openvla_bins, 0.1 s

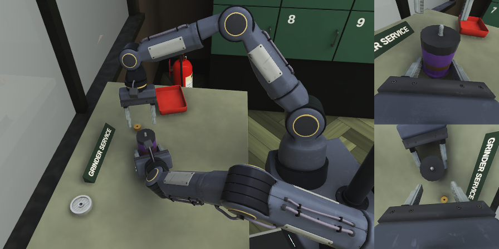R -150 -9 1051, 5 86 51, -99 12 -11, 68. L -132 90 1080, -28 -32 91, 95 -23 21, 68. Base. Camera 845, -1 -70 -71

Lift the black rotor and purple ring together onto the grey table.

131 132 121 122 154 156 178 128 128 128 128 128 128 136 128 128 128
